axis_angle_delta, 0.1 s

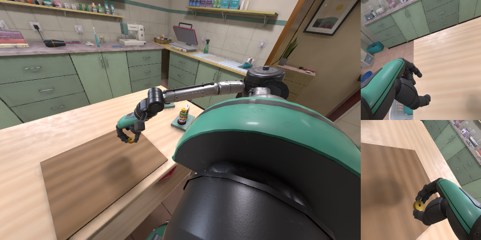R 401 -287 897, -1 -1 -100, 91 41 -1, 19, tips 15 28 124, 23 62 125, 6 62 125, -10 43 56, -22 41 51. L 549 303 1001, 0 -26 -97, -100 0 0, 31, tips 15 -15 124, 15 -79 125, 6 -44 74, -10 -40 66, -21 -39 60. Base. Head -61 36. Camera 102 -77 1294, 31 -71 -63, -87 -49 12

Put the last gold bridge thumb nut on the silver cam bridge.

right position: -1.2 -6.1 1.3; rotation: 0.06 -0.01 1.00 7.5; gripper: 0.4; thumb: 0.1 1.6 -0.5; index: -0.1 -0.8 -0.3; middle: 0.0 -0.8 -0.3; ring: 0.0 0.0 0.0; little: 0.1 -0.1 0.1
left position: 0.0 0.0 0.0; gripper: 3.1; middle: 0.0 0.0 0.0; ring: 0.0 0.0 0.0; little: 0.0 0.0 0.0
base: 0.0 0.0 0.0
head: 0.2 0.0
